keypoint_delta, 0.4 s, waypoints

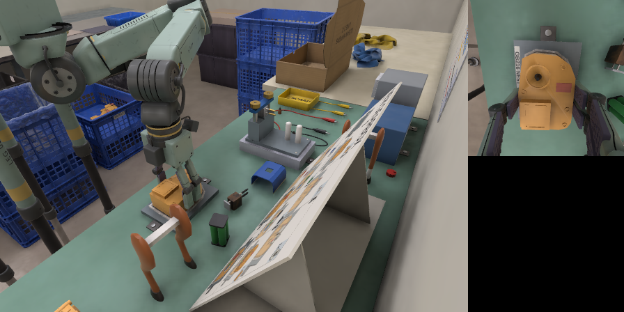R -137 419 461, 0 100 0, 84 0 -54, 71. Base. Camera 461, -2 58 81, 100 3 0

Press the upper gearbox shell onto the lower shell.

R500505501487500506513499489 B500500500
